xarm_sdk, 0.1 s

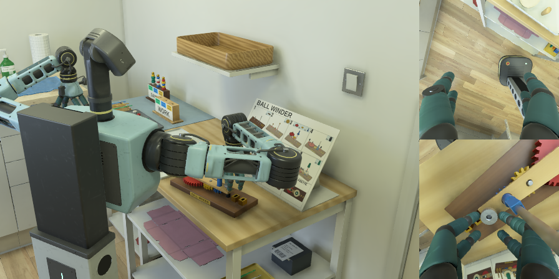R 398 -245 876, 1 -1 -100, 81 59 0, 30, tips 19 -23 131, 19 23 131, -19 23 131, -19 -23 131. L 302 370 1046, 0 0 -100, 0 -100 0, 112, tips 19 66 131, 19 -66 131, -19 -66 131, -19 66 131. Base. Camera -819 -806 1620, 81 43 -40, 47 -88 0
right.set_servo_cartesian([398.4, -244.7, 875.5, 179.9, 0.5, 126.2])
right.set_gripper_position(227)
right.move_thumb(18.6, -22.7, 131.3)
right.move_index(18.6, 23.4, 131.4)
right.move_middle(-18.6, 22.6, 131.2)
right.move_ring(-18.6, -22.7, 130.7)
left.set_servo_cartesian([302.1, 370.3, 1046.2, 180.0, 0.1, 0.0])
left.set_gripper_position(850)
left.move_thumb(18.6, 66.1, 131.0)
left.move_index(18.6, -66.1, 131.1)
left.move_middle(-18.6, -66.1, 131.1)
left.move_ring(-18.6, 66.1, 131.0)
base.move(0.0, 0.0, 0.0)

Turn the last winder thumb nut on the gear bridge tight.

right.set_servo_cartesian([395.3, -246.6, 876.1, 179.9, 0.5, 117.1])
right.set_gripper_position(73)
right.move_thumb(18.7, -17.9, 131.2)
right.move_index(18.6, 17.5, 131.4)
right.move_middle(-18.6, 17.7, 131.2)
right.move_ring(-18.6, -18.7, 131.7)
left.set_servo_cartesian([301.9, 370.4, 1046.3, 180.0, 0.1, 0.0])
